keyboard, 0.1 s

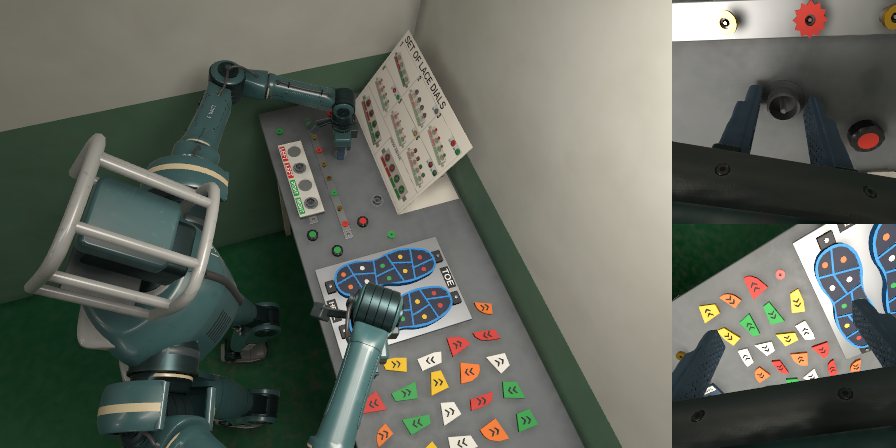R 79 848 194, 0 100 0, -4 0 100, 110. L 47 1138 836, 0 100 1, -4 -1 100, 37. Base. Camera 1156, 3 89 46, 100 -3 0

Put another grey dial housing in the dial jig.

-
